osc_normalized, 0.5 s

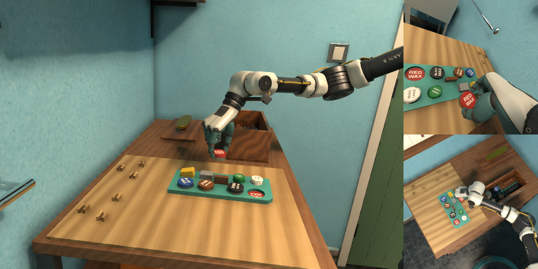R 464 -582 84, 0 -1 -100, 100 6 0, 24, tips 14 19 124, 15 72 126, 7 44 65, -10 41 58, -21 40 53. Base. Camera 980 -19 395, -59 -74 -32, -79 61 5

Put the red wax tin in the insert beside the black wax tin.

[-0.008, 0.718, 0.014, 0.014, -0.005, 0.209, 0.81, 0.000, 0.000, 0.000, 0.000, 0.000, 0.000, 0.000, 0.006, -0.009, 0.001, 0.006, -0.015, 0.000, 0.000, 0.000, 0.000, 0.000, 0.000]
